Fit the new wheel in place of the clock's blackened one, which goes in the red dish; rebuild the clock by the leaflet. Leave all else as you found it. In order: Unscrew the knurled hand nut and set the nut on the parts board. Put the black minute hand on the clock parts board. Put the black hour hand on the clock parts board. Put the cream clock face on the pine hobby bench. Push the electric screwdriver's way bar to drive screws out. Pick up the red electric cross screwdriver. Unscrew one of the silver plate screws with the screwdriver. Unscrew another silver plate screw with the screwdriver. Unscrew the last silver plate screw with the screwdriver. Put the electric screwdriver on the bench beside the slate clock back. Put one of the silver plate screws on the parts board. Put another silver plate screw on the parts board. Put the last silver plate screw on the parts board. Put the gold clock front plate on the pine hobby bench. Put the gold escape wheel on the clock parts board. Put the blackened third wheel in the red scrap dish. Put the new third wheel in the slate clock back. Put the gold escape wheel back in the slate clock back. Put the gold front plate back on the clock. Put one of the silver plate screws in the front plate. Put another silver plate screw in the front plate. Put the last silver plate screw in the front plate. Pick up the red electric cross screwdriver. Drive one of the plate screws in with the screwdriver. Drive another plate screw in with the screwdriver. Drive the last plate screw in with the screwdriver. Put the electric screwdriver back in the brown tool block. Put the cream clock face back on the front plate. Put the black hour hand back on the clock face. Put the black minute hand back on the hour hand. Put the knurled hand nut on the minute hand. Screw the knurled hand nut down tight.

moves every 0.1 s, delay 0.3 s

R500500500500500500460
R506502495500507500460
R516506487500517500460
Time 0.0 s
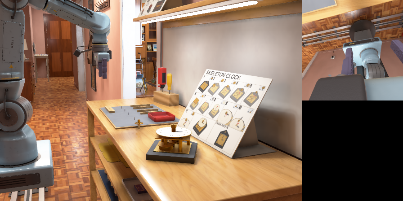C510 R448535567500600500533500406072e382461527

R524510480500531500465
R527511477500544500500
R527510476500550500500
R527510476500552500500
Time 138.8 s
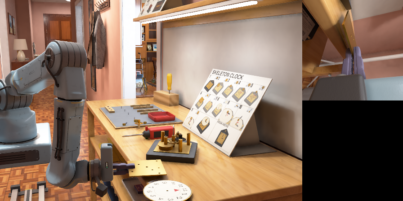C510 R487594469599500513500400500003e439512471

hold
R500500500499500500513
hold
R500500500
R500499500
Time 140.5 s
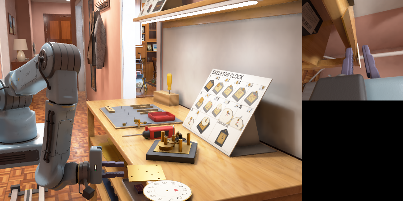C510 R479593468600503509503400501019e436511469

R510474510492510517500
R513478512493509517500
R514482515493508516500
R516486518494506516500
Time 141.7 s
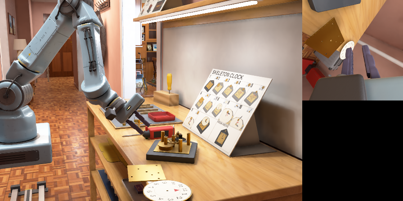C510 R495569484572564473569429513019e433467535

R516495519504503514500
R516495518504503514500e497500474
R517495522506503515500e504505478
R517496525508502515500
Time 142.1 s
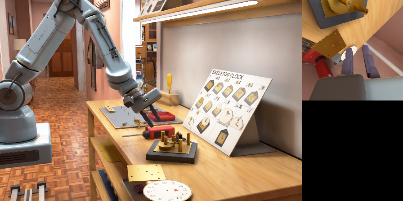C510 R503567494554580471584447509019e430464536

R517495524510502514500
R517496524511502514500
R519496526512501514500
R519504526511500514500
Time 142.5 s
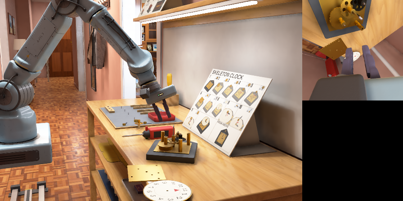C510 R510564503534591477594465503019e431466526

R517515524510500513500
R512523518508500511500
R505525509505500509500
R501517503502500506500
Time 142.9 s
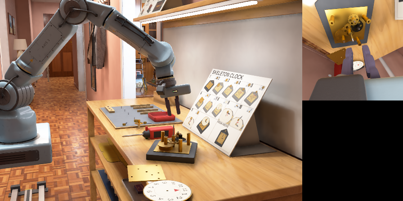C510 R518563514514599491599486497019e439474522

R500508501
hold
hold
R501506500
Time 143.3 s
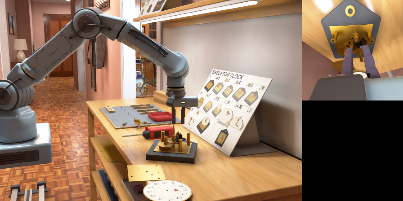C510 R521573519500600500600500497019e449484520

R501513500
R501516500
R500515500
R501513500
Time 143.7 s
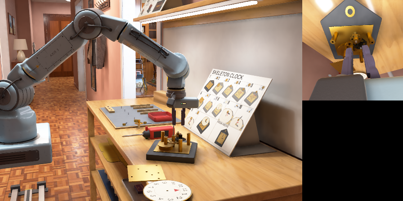C510 R521574519500600500600500497019e449485520

R502511500
R501506500
hold
R500500500
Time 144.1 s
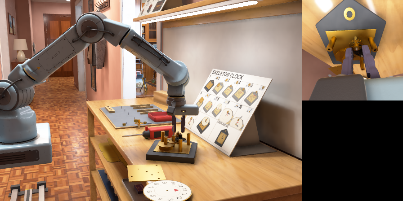C510 R522580519500600500600500497019e451488520

hold
R500500500501500500481
R501500500
hold
hold
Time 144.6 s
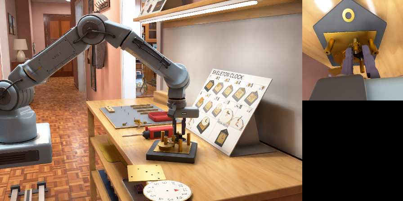C510 R522582519500600500600500497019e452489520

hold
hold
hold
R500489500
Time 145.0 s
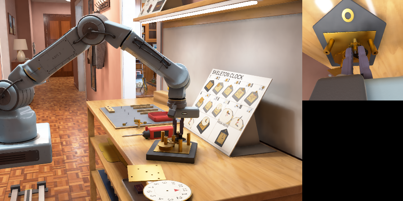C510 R522582519500600500600500497010e452489520

R500477500
R500470500
R500470501
R498472504
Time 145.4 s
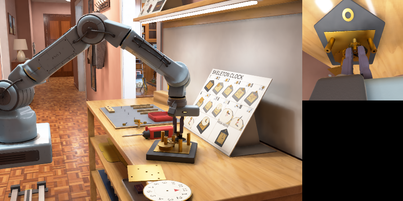C510 R522579519500600500600500497010e452488520

R495473511
R489485526
R483497542
R478503552
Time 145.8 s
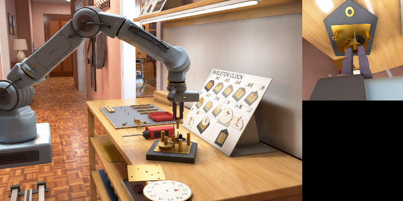C510 R522566520500600500600500497010e448483521

R475505558
R474505560
R474505560
R474505559
